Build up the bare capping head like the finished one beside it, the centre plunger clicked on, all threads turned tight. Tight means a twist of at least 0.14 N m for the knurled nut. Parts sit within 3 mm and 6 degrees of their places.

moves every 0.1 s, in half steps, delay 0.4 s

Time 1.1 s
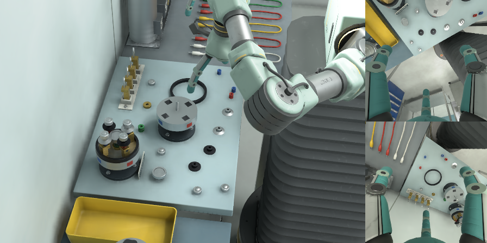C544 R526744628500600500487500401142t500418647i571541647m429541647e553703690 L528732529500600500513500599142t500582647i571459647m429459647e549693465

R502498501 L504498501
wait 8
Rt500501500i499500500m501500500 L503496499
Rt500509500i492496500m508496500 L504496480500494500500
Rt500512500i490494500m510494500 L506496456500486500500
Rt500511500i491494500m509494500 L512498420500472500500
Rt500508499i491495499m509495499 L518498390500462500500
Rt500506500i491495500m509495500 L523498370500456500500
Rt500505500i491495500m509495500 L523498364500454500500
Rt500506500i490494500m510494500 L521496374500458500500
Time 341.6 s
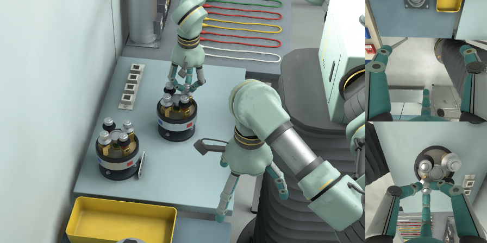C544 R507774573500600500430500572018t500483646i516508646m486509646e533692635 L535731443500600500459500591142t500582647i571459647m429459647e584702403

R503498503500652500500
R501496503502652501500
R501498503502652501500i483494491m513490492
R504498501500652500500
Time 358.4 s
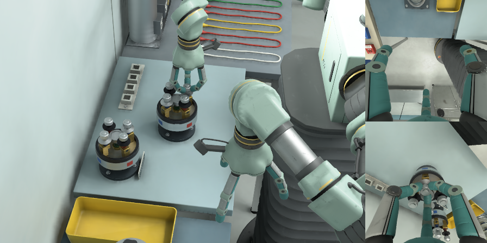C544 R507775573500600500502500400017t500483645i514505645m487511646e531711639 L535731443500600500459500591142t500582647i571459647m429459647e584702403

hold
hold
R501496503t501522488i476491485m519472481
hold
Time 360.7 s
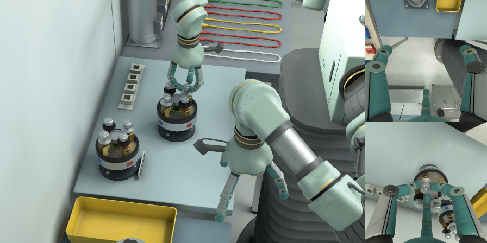C544 R507773574500600500474500404026t500477646i515512645m483512646e531712639 L535731444500600500459500591142t500582647i571459647m429459647e584701403

R549420561500400500500
R545434555501410498500
R536452544501428498500
R525464532501448498500
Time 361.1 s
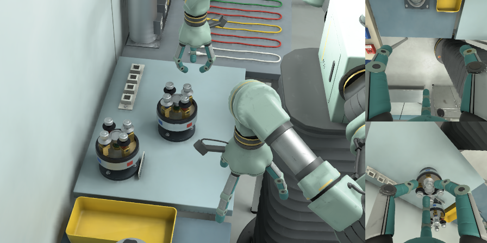C544 R511760579500600500504500400038t500473646i523514646m476514646e536701645 L535731443500600500459500591142t500582647i571459647m429459647e584702403

R516478520500466500500
R510486514500480500500
hold
hold
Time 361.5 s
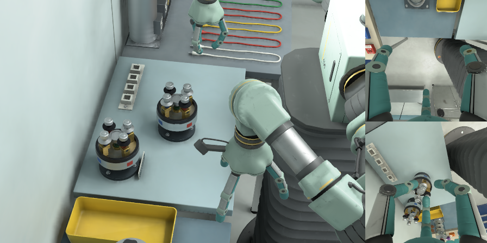C544 R518749588500600500553500415039t500473646i524514646m476514646e544692653 L535731444500600500459500591142t500582647i571459647m429459647e584702403

hold
hold
hold
hold
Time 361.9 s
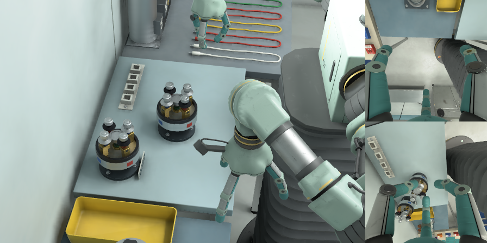C544 R520746590500600500566500425039t500473646i524514646m476514646e547690656 L535731443500600500459500591142t500582647i571459647m429459647e584702403

R504498501
hold
hold
hold
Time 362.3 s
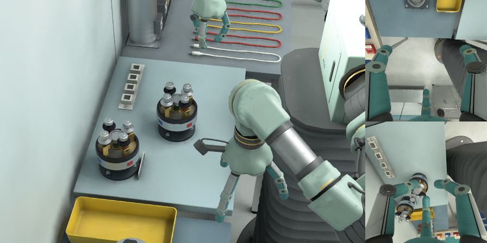C544 R520746591500600500566500425039t500473646i524514646m476514646e547690656 L535731443500600500459500591142t500582647i571459647m429459647e584702403

hold
hold
hold
hold
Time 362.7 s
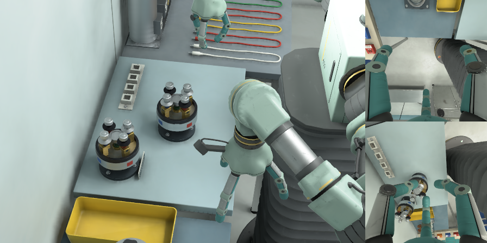C544 R520746590500600500566500425039t500473646i524514646m476514646e547690656 L535731443500600500459500591142t500582647i571459647m429459647e584702403

done
